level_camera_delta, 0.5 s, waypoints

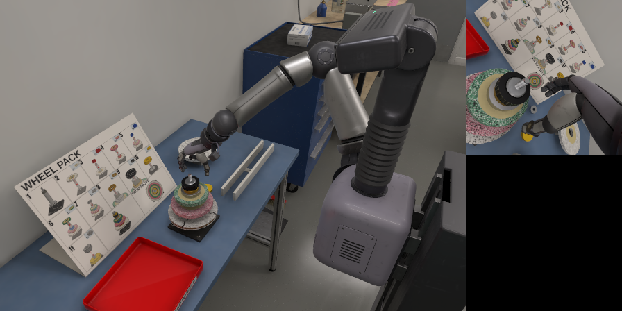R -115 631 793, 1 100 1, -95 0 32, 62, tips 12 2 105, 19 77 105, 5 77 105, -8 34 55. Base. Camera 806, 0 59 81, 100 0 0

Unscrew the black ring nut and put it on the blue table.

R495473475500576501499t500499500i500501500m500501500r500500499 B500500500
